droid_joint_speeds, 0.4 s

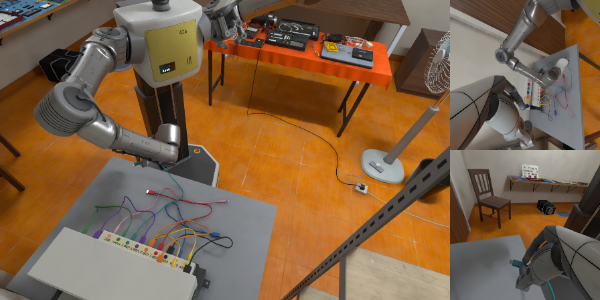R joints 89 55 -126 117 -73 73 74, 315 -307 108, 3 -44 -90, -100 1 -4, 0, tips 18 40 122, 19 62 123, 7 48 68, -11 47 60. L joints 102 63 -44 134 105 -71 -2, 446 29 563, 50 1 -87, 11 99 8, 12, tips 16 -31 122, 18 -71 124, 7 -47 80, -11 -43 71. Torso joints 771. Base. Camera 998 -435 923, -50 42 -76, 60 80 4

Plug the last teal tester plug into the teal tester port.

[0.15, -0.41, 0.01, 0.22, -0.46, 0.21, -0.22, 1.00, -0.001, -0.006, 0.004, -0.002, 0.006, 0.005, 0.000, 0.000, 0.000, 0.000, 0.000, 0.000, 0.04, -0.41, -0.53, -0.26, -0.14, -0.11, 1.00, 0.89, 0.000, 0.000, 0.000, 0.000, 0.000, 0.000, 0.000, 0.000, 0.000, 0.000, 0.000, 0.000, -0.001, 0.000, 0.000, 0.000]
